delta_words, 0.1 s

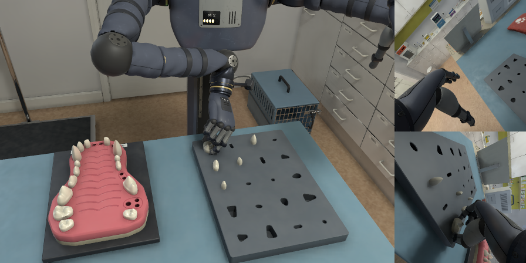R 47 641 739, -46 87 -20, 39 0 -92, 21, tips 15 22 124, 15 71 125, 7 44 72, -10 40 63, -21 39 57. L 382 358 621, 0 100 0, -8 0 100, 96, tips 15 12 123, 21 -106 124, 4 -106 125, -13 -107 122, -28 -104 102. Base. Camera 682, 1 63 78, 100 -2 0

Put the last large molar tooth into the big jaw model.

R up 9 close 15t500505499i501494499m500500498r500500498l500501498 L right 0 B500500500
